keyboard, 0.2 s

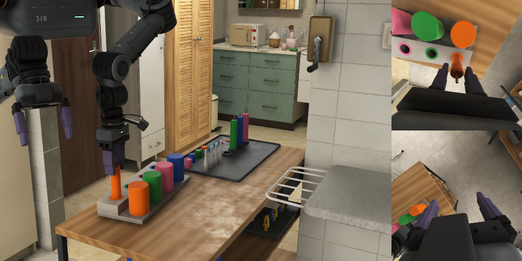R -338 325 1016, 25 89 -38, -80 -3 -60, 94. L -225 482 1223, 0 100 0, -37 0 -93, 40. Camera 619, 0 29 96, 100 -1 0

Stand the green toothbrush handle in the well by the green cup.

L> r38
